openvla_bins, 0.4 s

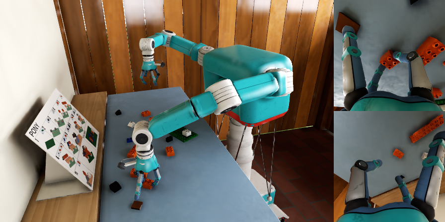R -97 -171 1422, 5 90 43, -93 21 -31, 45, tips 0 -29 123, 96 0 109, 0 29 123, -96 0 109. L -71 268 915, 5 90 43, -92 -13 37, 25, tips 0 19 122, 87 0 116, 0 -19 122, -89 0 114. Base. Camera 651, -5 -90 -43

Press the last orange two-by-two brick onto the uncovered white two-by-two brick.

128 128 128 128 128 128 91 128 128 128 128 128 128 128 128 128 128 128 128 130 120 131 128 129 128 21 128 128 128 125 128 130 128 128 128 134 128 131 128 128 128
